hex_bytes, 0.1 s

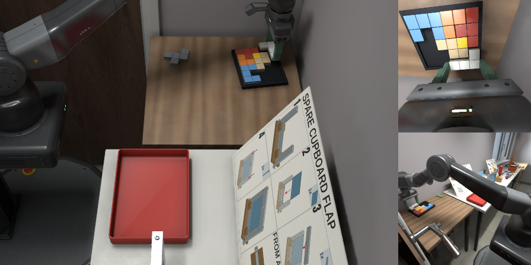R 243 987 1126, 0 100 0, -15 0 99, 71. Base. Camera 1033, 2 78 63, 100 -2 0

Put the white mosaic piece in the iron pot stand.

7FD80382B800800800732800800800
